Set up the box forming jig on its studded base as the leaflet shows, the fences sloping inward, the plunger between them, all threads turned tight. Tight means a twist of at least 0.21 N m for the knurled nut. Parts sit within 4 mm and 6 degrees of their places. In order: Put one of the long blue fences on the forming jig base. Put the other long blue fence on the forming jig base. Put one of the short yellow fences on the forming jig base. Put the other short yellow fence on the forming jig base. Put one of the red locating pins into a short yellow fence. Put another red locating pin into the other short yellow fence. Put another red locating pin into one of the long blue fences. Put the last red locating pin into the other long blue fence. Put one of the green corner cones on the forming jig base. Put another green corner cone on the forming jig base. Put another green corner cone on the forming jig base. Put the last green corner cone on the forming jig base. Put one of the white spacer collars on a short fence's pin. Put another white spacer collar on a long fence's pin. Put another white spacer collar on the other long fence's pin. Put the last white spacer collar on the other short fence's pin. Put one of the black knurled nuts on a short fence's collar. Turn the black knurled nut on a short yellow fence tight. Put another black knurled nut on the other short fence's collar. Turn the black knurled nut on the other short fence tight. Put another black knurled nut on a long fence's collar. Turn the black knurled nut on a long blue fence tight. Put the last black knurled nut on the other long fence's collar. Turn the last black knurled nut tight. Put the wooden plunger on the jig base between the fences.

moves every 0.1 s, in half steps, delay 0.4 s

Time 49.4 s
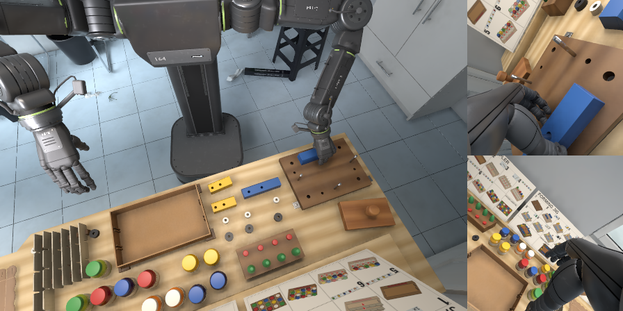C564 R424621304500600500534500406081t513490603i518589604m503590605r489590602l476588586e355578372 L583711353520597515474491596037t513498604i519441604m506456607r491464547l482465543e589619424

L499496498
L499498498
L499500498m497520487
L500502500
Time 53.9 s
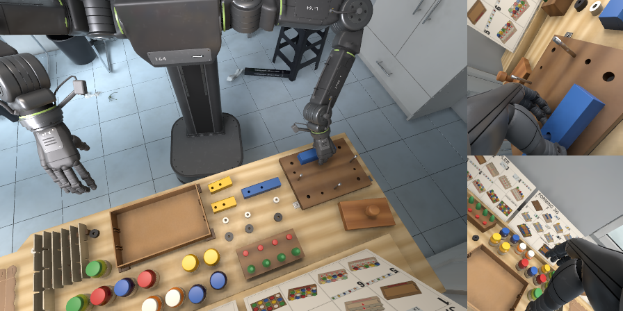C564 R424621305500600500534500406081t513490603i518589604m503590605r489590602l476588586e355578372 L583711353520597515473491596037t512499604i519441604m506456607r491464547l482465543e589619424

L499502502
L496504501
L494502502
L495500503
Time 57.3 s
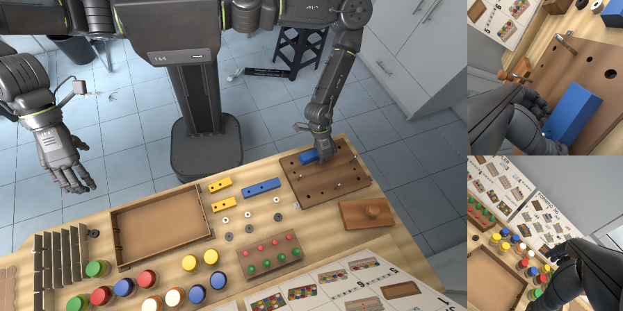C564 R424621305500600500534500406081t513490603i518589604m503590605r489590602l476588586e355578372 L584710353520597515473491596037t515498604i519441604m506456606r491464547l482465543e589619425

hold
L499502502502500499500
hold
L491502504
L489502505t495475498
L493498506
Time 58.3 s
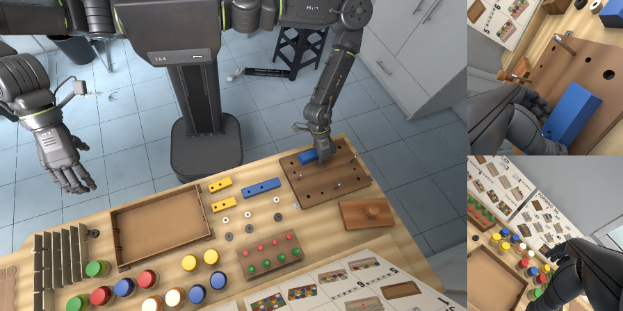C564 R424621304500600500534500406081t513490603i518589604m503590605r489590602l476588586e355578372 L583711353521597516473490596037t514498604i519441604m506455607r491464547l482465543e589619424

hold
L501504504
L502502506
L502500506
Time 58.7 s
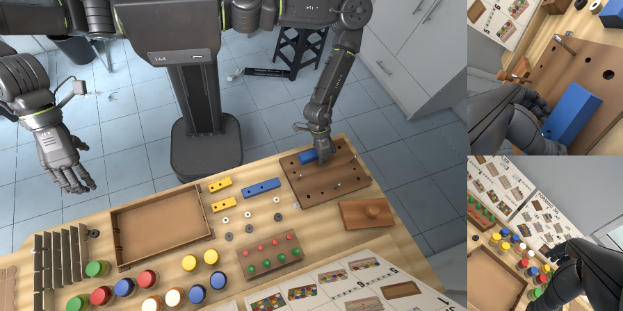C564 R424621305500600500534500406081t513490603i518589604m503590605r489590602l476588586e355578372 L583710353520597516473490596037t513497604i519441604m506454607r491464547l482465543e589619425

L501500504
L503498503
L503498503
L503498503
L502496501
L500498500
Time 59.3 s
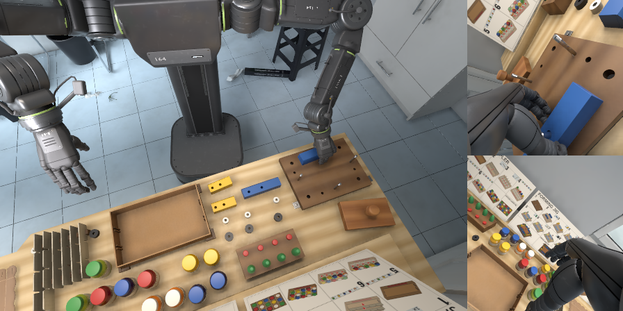C564 R424621304500600500534500406081t513490603i518589604m503590605r489590602l476588586e355578372 L583710353520597516473490596037t513497604i519441604m506454607r491464547l482465543e589619425

hold
L500502500m496521487
L498504501
Lm497519488
L500504500
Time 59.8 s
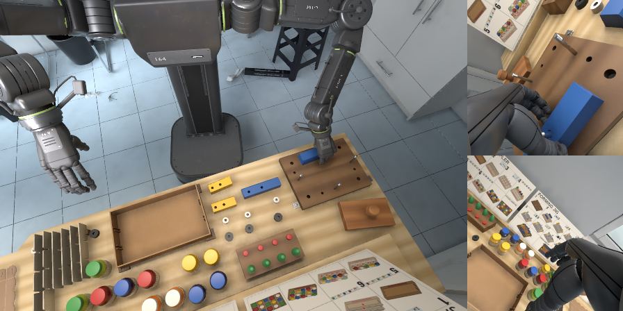C564 R424621304500600500534500406081t513490603i518589604m503590605r489590602l476588586e355578372 L584710353520597516473490596037t514497604i519441604m506455607r491464547l482465543e589619425

L502502499
L504500499
L500498500
L498500501t498475498m497519488
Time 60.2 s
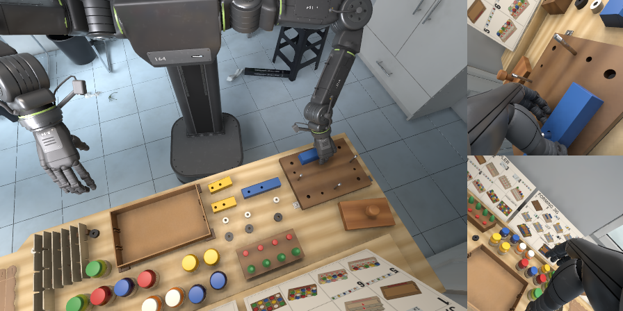C564 R424621305500600500534500406081t513490603i518589604m503590605r489590602l476588586e355578372 L584710353520597516473490596037t513498604i519441604m506455607r491464547l482465543e589619424

L498502501
hold
L499504502m497518489
L498504501
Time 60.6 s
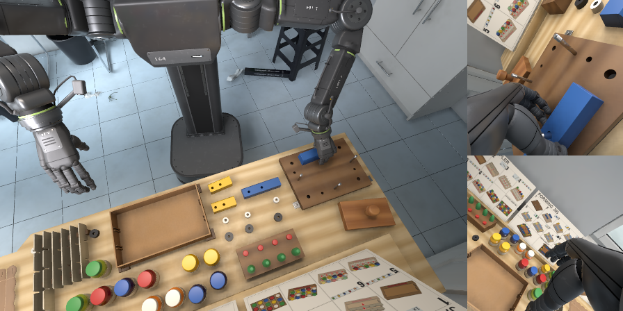C564 R424621305500600500534500406081t513490603i518589604m503590605r489590602l476588586e355578372 L584711353520597516473490596037t513498604i519441604m506456607r491464547l482465543e589619424

L499500496
L499500498
hold
L498502501m497519488
hold
L499504502m497518489
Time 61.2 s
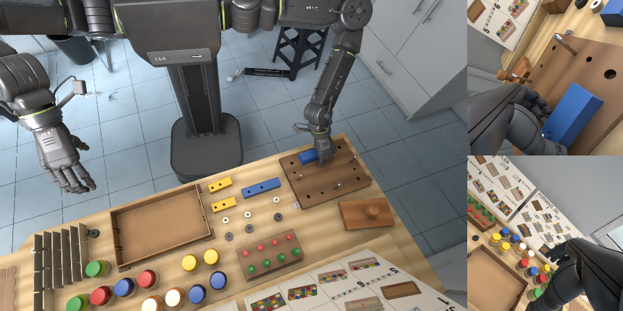C564 R424621305500600500534500406081t513490603i518589604m503590605r489590602l476588586e355578372 L584711353521597516473490596037t513498604i519441604m506456606r491464547l482465543e589619424

L499502498
L499500496
L498500499
hold
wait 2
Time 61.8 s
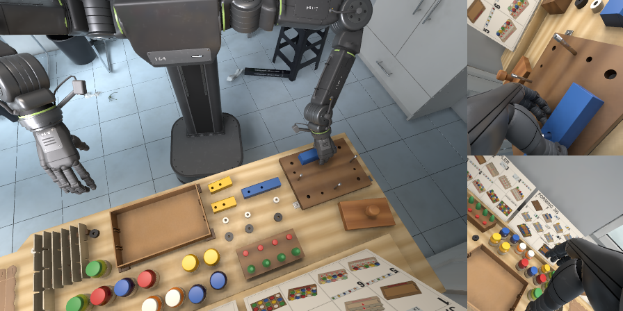C564 R424621305500600500534500406081t513490603i518589604m503590605r489590602l476588586e355578372 L584711353521597516473490596037t513499604i519441604m506456606r491464547l482465543e589619424

L498502499
L498506499
L498508499
L498510501
L498510501
L500500500500500500500
hold
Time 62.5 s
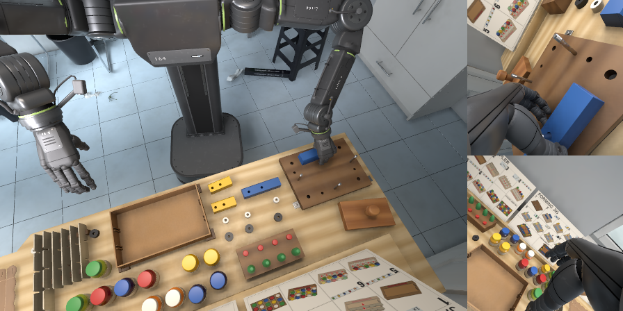C564 R424621305500600500534500406081t513490603i518589604m503590605r489590602l476588586e355578372 L584711353521597516473490596038t513499604i519441604m506456606r491464547l482465543e589619424

L498500499
hold
hold
hold
L500498500500500500500
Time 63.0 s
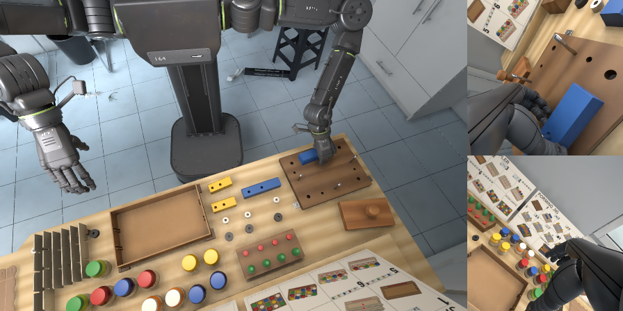C564 R424621304500600500534500406081t513490603i518589604m503590605r489590602l476588586e355578372 L584711353521596516473490596038t513499604i519441604m506456606r491464547l482465543e589619424

hold
hold
hold
L501498502
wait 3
Lt499474498m497519488
L498500501t500486500m498511494
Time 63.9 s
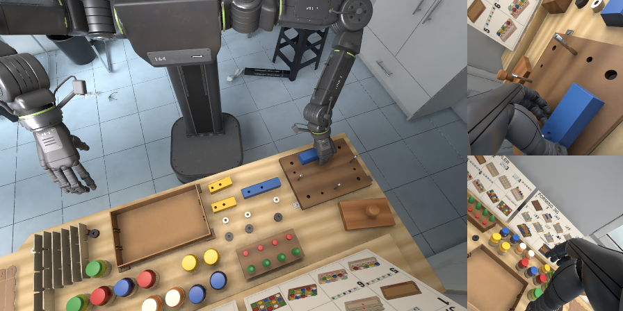C564 R424621305500600500534500406081t513490603i518589604m503590605r489590602l476588586e355578372 L584711353521596516473490596038t513499604i519441604m506456607r491464547l482465543e589619424

Lt500499500m500501500
Lt500501500i500499500m501499500
Lt500502500i500498500m501498500
Lt499502500i500497500m500498499
Lt499502500i500497500m500497500
Lt499504500i500492501m500491499r500501502l500501501
Lt499502500i501492501m500488499r500502505l501502504
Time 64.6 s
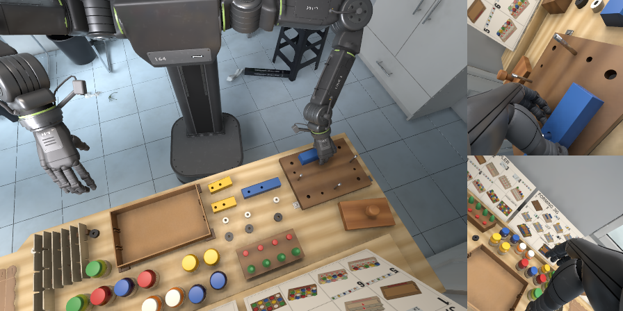C564 R424621305500600500534500406081t513490603i518589604m503590605r489590602l476588586e355578372 L584711353521596516473490596040t514500604i519441604m506455607r491464547l482465543e589619424

Lt500499500m499485499r500500504l500501503
Lt500496500i501497500m499484499r500500502l500501504
L498490501t500495500m499488500r500500502l500501503
L498474499501500502500t500495500l501501503
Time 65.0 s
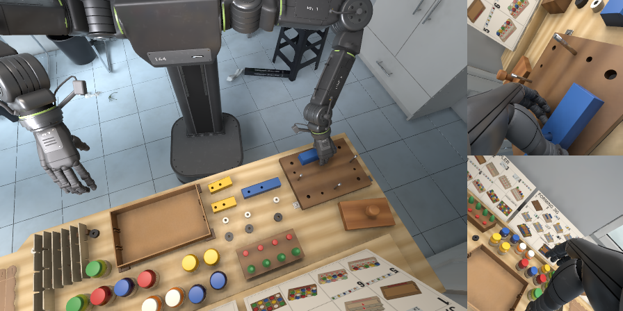C564 R424621304500600500534500406081t513490603i518589604m503590605r489590602l476588586e355578372 L584711353521596516473490596047t513504604i519436604m506451606r491465547l482465543e589619424

L483456498499500504500
L459444502498498509500t500496500r500500502
L427450505499498511500l500500501
L398472506499496511500t500498500r500500502
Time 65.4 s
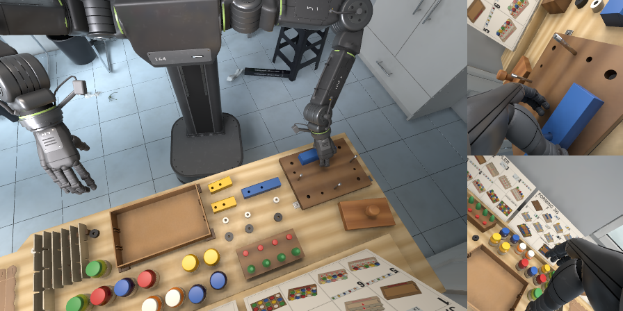C564 R424621304500600500534500406081t513490603i518589604m503590605r489590602l476588586e355578372 L584710353521596516473490596058t513501604i520430605m505432605r491465552l482467548e589619424

L382494498499496511500t500498500
L376508483499496511500t500497500
L379512463499496513500t500496500
L388512442499496513500e481516379
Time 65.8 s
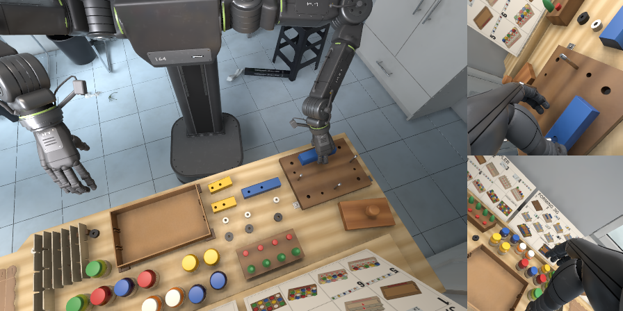C564 R424621305500600500534500406081t513490603i518589604m503590605r489590602l476588586e355578372 L577702353517597515472490596055t513497604i520430605m505430605r492466554l482467549e589617428

L398512425497496513500e469516372
L409512412497496513500
L418512406497496513500t499499500
L427510403497496511500
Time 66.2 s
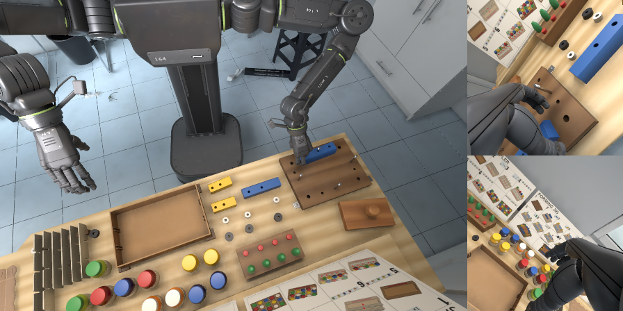C564 R424621304500600500534500406081t513490603i518589604m503590605r489590602l476588586e355578372 L556702350510598515471489595052t513495604i520430605m505430605r492466555l482467550e588620416

L438508411497496511500
L451506424
L467502446498498507500
L484500471
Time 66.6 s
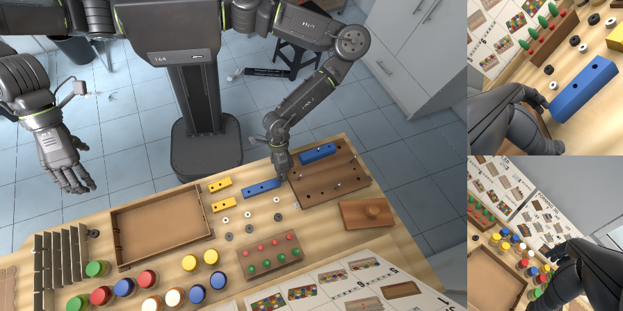C564 R424621304500600500534500406081t513490603i518589604m503590605r489590602l476588586e355578372 L539705335502599514469487594050t513493604i520430605m505430605r492466555l482467550e582623394

Le493494487
hold
hold
hold
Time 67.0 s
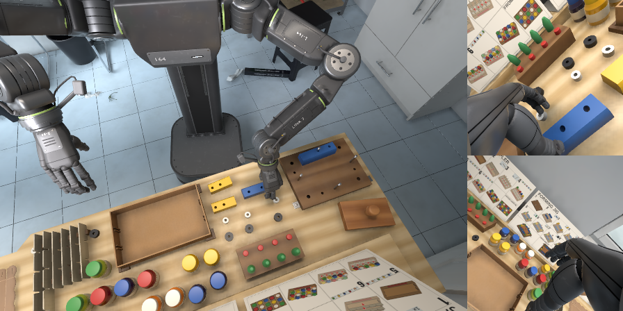C564 R424621304500600500534500406081t513490603i518589604m503590605r489590602l476588586e355578372 L529707321496599514468486594050t512492604i520430605m505430605r492466555l482467550e575625381

hold
hold
hold
hold
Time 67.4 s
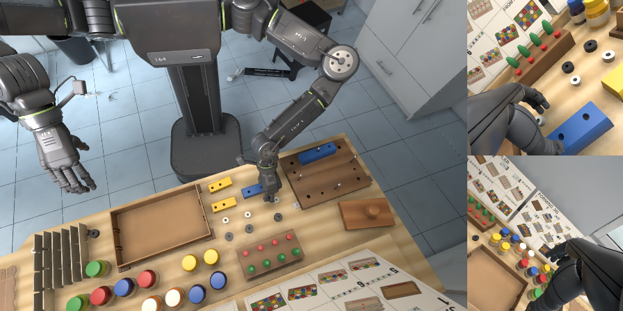C564 R424621304500600500534500406081t513490603i518589604m503590605r489590602l476588586e355578372 L528707319495599513468486594050t512492604i520430605m505430605r492466555l482467550e574624380

L501500504
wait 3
L499512502t500504500i500495500m500495500
L499526504t500510500i500489500m500490500
L501538504t500512500i500488500m500488500
L501542504
L501538504i500497500
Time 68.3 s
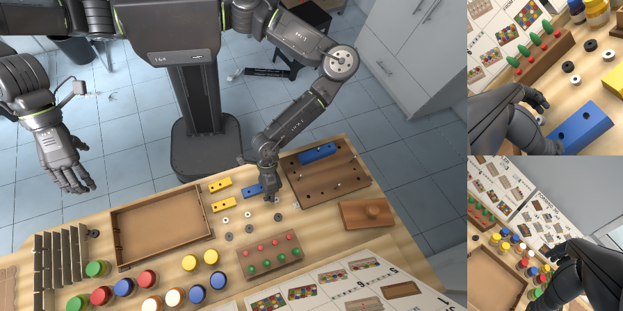C564 R424621304500600500534500406081t513490603i518589604m503590605r489590602l476588586e355578372 L528707319495599513468486594050t512492604i520430605m505430605r492466555l482467550e574625380

L499530504
L499518502
hold
hold
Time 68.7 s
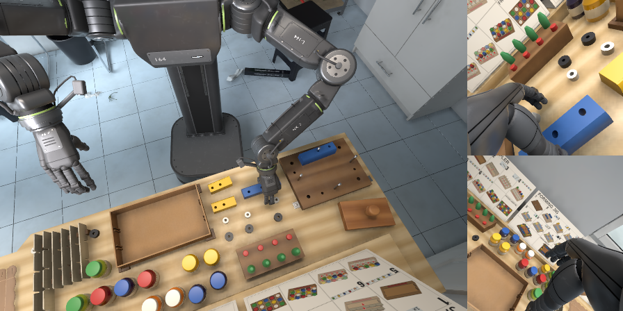C564 R424621304500600500534500406081t513490603i518589604m503590605r489590602l476588586e355578372 L529713320495599513468486594073t512504604i520418605m505418606r492466555l482467550e573628380

hold
hold
Lt500494500i500506500m500505500
hold
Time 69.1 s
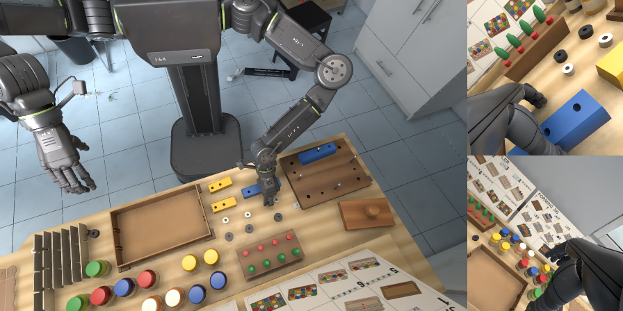C564 R424621305500600500534500406081t513490603i518589604m503590605r489590602l476588586e355578372 L528717320495599513468486594076t512505604i520417605m505417605r492466555l482467550e572630379

Lt500494500i500505500m500505500
Lt500501500i500506500m500505500
Li500506500m500505500
Li500505500m500505500
Li500505500m500505500
Li500505500m500505500
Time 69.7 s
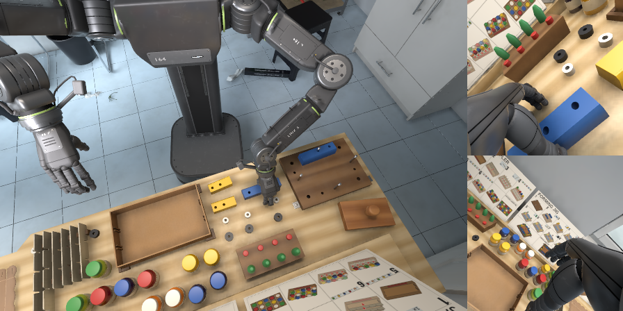C564 R424621304500600500534500406081t513490603i518589604m503590605r489590602l476588586e355578372 L528717320495599513468486594066t512500604i520423605m505421605r492466555l482467550e572630379

Li500505500m500505500
Li500505500m500505500
Li500505500m500505500
Li500505500m500505500
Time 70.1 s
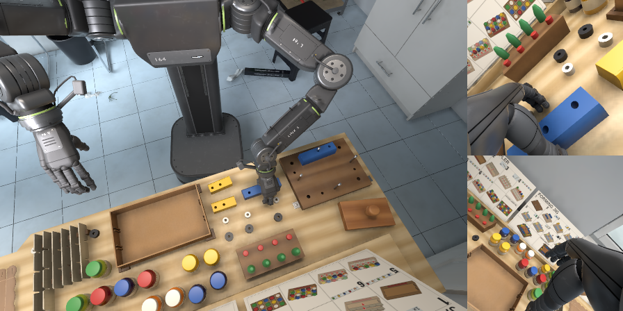C564 R424621304500600500534500406081t513490603i518589604m503590605r489590602l476588586e355578372 L528717320495599513468486594061t512502604i520429605m505427605r492466555l482467550e572630379

Li500505500m500505500
Li500505500m500505500
Li500505500m500505500
Li500505500m500505500
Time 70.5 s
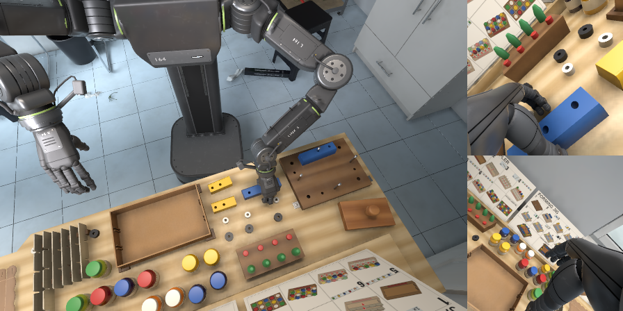C564 R424621304500600500534500406081t513490603i518589604m503590605r489590602l476588586e355578372 L528717320495599513468486594055t512502604i520436605m505433605r492466555l482467550e572630379

Li500505500m500505500
Li500505500m500505500
Li500505500m500505500
Li500505500m500505500
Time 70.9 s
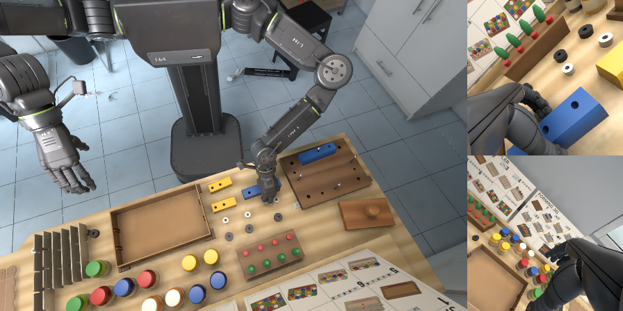C564 R424621304500600500534500406081t513490603i518589604m503590605r489590602l476588586e355578372 L528717320495599513468486594049t512502604i520442605m505439605r492466555l482467550e572630379

Li500505500m500505500
Li500505500m500505500
Li500505500m500505500
Li500501500m501505500
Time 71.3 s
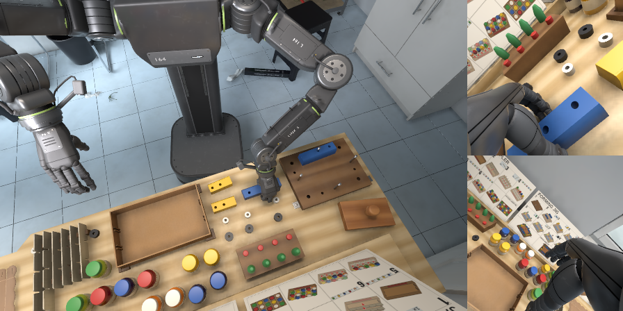C564 R424621304500600500534500406081t513490603i518589604m503590605r489590602l476588586e355578372 L528717320495599513468486594042t512502604i520448605m505446605r492466555l482467550e572630379

L501498502m501505500
Lm500505500
Lt500491501i499505498m499502498
Lt501483501i498509497m499505496r500500498l501500498
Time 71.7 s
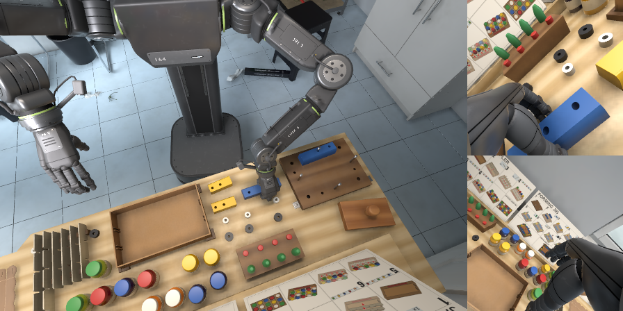C564 R424621304500600500534500406081t513490603i518589604m503590605r489590602l476588586e355578372 L528717320495599513468486594037t512502604i520454606m505452605r492466555l482467550e572630379

Lt501477500i498511496m499507495
Lr500500498
Li497510496m500508496r500500498l501500498
Lr500500498
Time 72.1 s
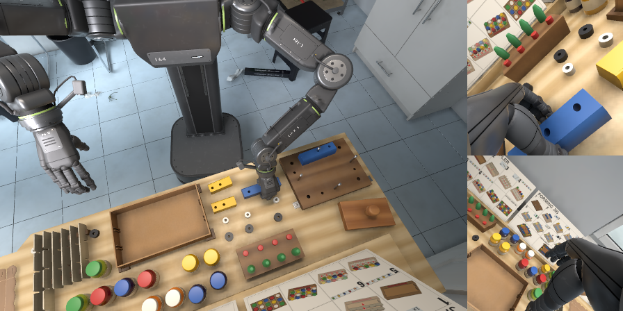C564 R424621304500600500534500406081t513490603i518589604m503590605r489590602l476588586e355578372 L529717320495599513468486594034t513502604i520455605m505456606r492466555l482467550e572630379

Lr500500498l500500498
hold
Lr500500498l500500498
hold
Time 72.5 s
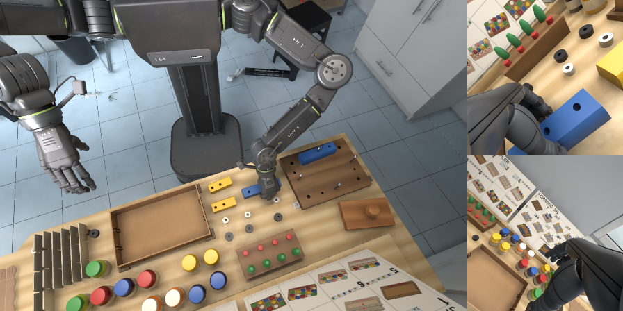C564 R424621304500600500534500406081t513490603i518589604m503590605r489590602l476588586e355578372 L529717320495599513468486594031t512499605i521456605m505455605r492466553l483467548e572630379

hold
Lr500499498l500499499
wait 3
L500496500m498507497r500499499l500499499
L500488500
L501474502
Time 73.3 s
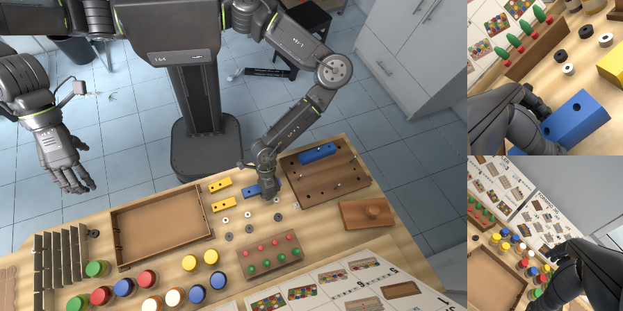C564 R424621304500600500534500406081t513490603i518589604m503590605r489590602l476588586e355578372 L529717320495599513468486594031t512499605i519456605m506456605r492465548l482466544e572630379

L502454501
L507434502
L521416503e524452523
L540406504
L566410506
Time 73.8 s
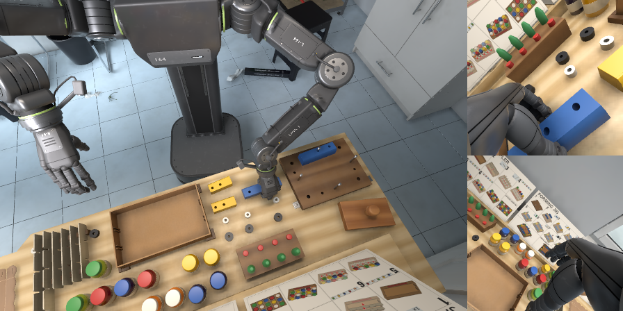C564 R424621304500600500534500406081t513490603i518589604m503590605r489590602l476588586e355578372 L529714320495599513468486594031t512499605i519456605m505455605r492464547l482465543e572629379

L588428506
L605450508
L616472509
L620486508
